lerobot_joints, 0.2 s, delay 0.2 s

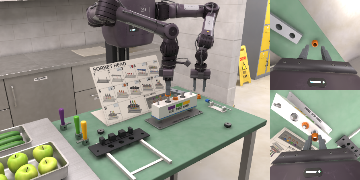R joints 101 21 -115 95 -68 8 -61, 476 -72 155, 0 0 -100, 70 -71 0, 22. L joints 91 59 -123 114 -60 -12 97, 379 263 58, 0 0 -100, 71 71 0, 42. Torso joints 852. Base. Camera 1336 -859 604, -77 53 -36, 57 82 -2
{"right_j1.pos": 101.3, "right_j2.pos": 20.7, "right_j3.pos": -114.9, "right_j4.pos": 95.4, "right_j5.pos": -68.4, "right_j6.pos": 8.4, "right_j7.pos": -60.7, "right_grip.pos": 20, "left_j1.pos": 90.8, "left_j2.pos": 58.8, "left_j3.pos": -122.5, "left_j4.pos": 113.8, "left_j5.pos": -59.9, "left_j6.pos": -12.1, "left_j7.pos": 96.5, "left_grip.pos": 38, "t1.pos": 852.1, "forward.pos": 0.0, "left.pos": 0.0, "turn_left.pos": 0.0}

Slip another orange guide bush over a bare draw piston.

{"right_j1.pos": 97.8, "right_j2.pos": 19.8, "right_j3.pos": -116.6, "right_j4.pos": 93.3, "right_j5.pos": -65.7, "right_j6.pos": 5.8, "right_j7.pos": -61.6, "right_grip.pos": 8, "left_j1.pos": 90.8, "left_j2.pos": 58.8, "left_j3.pos": -122.5, "left_j4.pos": 113.8, "left_j5.pos": -59.9, "left_j6.pos": -12.1, "left_j7.pos": 96.5, "left_grip.pos": 38, "t1.pos": 852.2, "forward.pos": 0.0, "left.pos": -0.1, "turn_left.pos": 0.0}
